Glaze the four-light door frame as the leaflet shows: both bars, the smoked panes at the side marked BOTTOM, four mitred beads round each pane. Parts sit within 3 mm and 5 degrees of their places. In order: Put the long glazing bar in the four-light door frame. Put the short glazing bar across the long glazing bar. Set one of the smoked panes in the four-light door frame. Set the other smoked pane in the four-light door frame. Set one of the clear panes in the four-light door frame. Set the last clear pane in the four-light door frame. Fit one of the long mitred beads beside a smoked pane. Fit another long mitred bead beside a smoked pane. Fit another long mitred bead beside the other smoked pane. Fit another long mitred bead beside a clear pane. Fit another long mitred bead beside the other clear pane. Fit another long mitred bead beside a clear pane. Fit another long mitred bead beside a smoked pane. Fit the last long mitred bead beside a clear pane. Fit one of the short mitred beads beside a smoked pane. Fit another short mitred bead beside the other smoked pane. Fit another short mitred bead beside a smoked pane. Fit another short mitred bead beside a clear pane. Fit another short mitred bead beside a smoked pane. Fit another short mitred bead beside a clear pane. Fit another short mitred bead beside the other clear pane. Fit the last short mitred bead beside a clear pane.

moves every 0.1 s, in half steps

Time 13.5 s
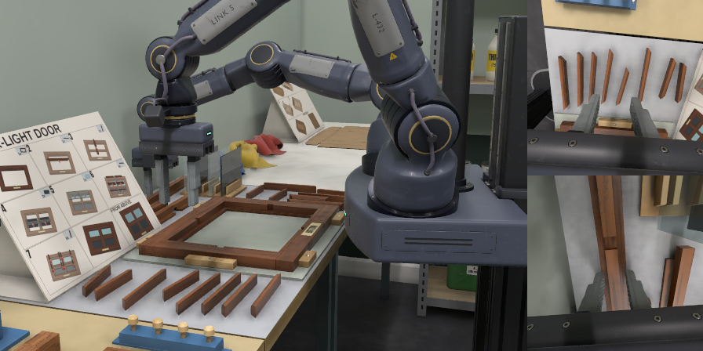C513 R427610673500600500597500476028e501524665 L463570512501600500405501531040e526467496

hold
hold
R502494499
R502480499
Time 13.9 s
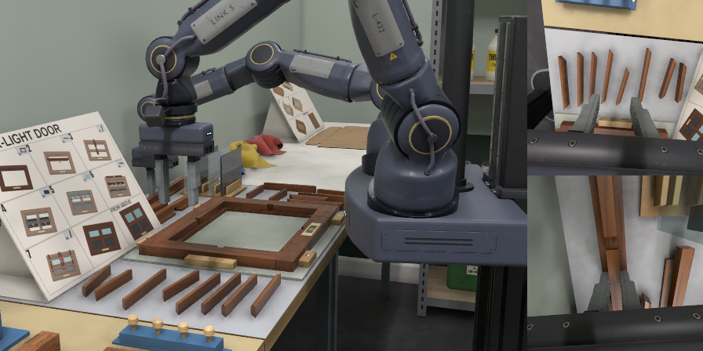C513 R427610673500600500597500476013e501524665 L463570512501600500405501531040e526467496

R502460499
R502428499
R501400497
R501380497
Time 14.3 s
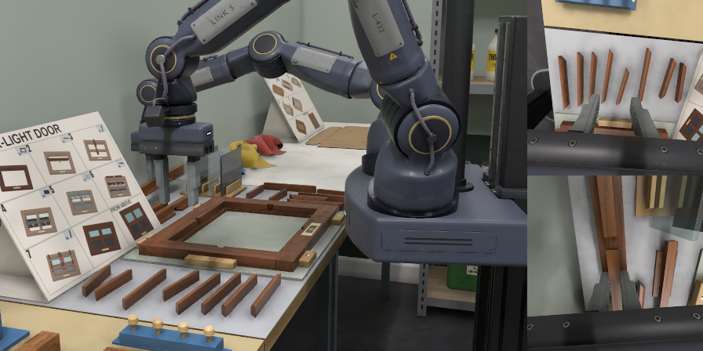C513 R427597673500600500597500476013e503516665 L463570512501600500405501531040e526467496

R506378498
R521386494
R542398486e541428512
R571440480
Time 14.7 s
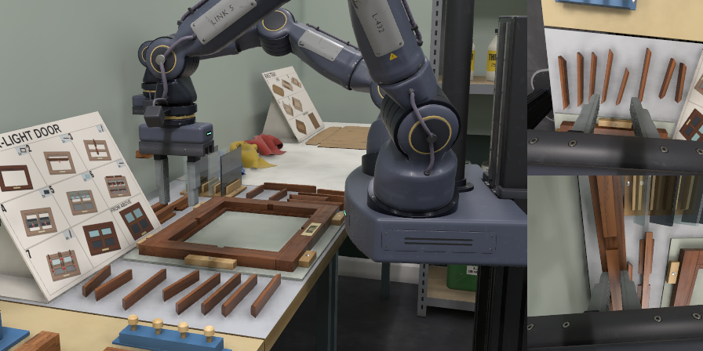C513 R431574671500600500597500476013e508502665 L463570512501600500405501531040e526467496

R596474472
R614496463
R628498458
R633502450
